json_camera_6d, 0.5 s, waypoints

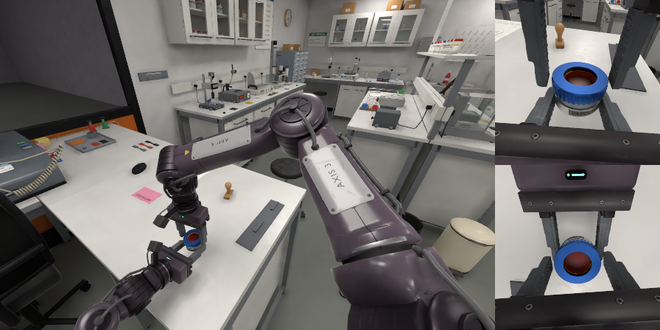R -171 222 615, 0 86 51, -93 -19 32, 68. L -171 256 634, 43 -20 88, 90 23 -38, 55. Base. Camera 605, 0 -86 -51
{"right": {"position": [-0.171, 0.222, 0.615], "rotation": [-0.379, 0.467, -0.799, -0.926, -0.195, 0.325], "gripper": 0.068}, "left": {"position": [-0.171, 0.256, 0.634], "rotation": [0.124, -0.954, -0.273, 0.896, 0.226, -0.382], "gripper": 0.055}, "base": [0.000, 0.000, 0.000]}

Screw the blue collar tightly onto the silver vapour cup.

{"right": {"position": [-0.170, 0.222, 0.615], "rotation": [-0.494, 0.443, -0.748, -0.870, -0.256, 0.422], "gripper": 0.050}, "left": {"position": [-0.171, 0.256, 0.634], "rotation": [0.124, -0.954, -0.275, 0.897, 0.226, -0.380], "gripper": 0.039}, "base": [0.000, 0.000, 0.000]}
